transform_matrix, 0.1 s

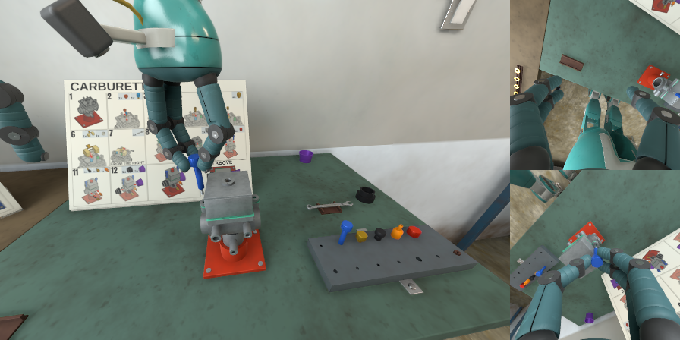R 403 30 194, 1 0 -100, 59 81 0, 6, tips 0 -12 146, 12 11 147, -12 11 146. L 370 239 221, 0 -1 -100, 35 -94 1, 95, tips 0 56 146, 12 -55 147, -12 -56 147. Base. Head -9 29. Camera 198 -14 283, 87 -13 -48, -15 -99 0
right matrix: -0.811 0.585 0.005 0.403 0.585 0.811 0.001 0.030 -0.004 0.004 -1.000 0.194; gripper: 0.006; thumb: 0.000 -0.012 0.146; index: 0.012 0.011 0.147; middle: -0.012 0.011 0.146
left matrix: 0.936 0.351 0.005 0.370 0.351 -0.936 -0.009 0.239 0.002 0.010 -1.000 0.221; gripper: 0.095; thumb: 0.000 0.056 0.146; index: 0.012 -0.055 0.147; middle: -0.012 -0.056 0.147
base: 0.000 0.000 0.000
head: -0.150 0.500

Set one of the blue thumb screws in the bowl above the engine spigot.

right matrix: -0.810 0.586 0.005 0.403 0.586 0.810 0.001 0.029 -0.004 0.004 -1.000 0.192; gripper: 0.000; thumb: 0.000 -0.003 0.142; index: 0.012 0.003 0.144; middle: -0.012 0.004 0.144
left matrix: 0.936 0.351 0.005 0.369 0.351 -0.936 -0.009 0.239 0.001 0.010 -1.000 0.221
head: -0.147 0.499
